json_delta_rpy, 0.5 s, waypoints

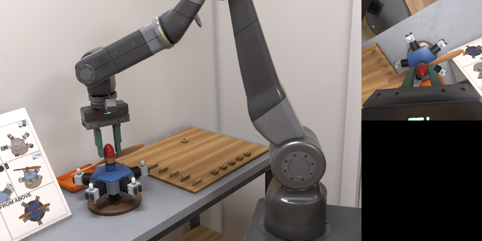R 525 22 972, 0 0 -100, 70 71 0, 35. Base. Camera -26 988 1424, 32 -89 -33, -94 -32 -6

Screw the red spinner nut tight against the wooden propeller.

{"arm": {"position": {"x": 0.9, "y": 0.4, "z": -0.6}, "rotation": {"roll": 0.0, "pitch": 0.0, "yaw": -11.7}, "grip": 0.00}}
